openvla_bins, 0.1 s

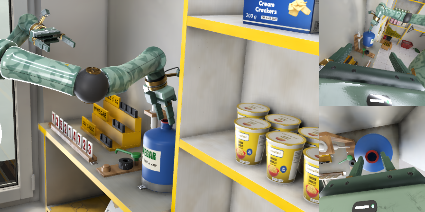R 21 41 1569, 22 86 45, 59 25 -77, 50. L -379 -229 1827, 72 47 -51, -66 23 -72, 110. Base. Camera 1539, 5 -96 -28

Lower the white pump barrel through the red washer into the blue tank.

128 123 127 128 128 128 116 128 128 128 128 128 128 255 128 128 128
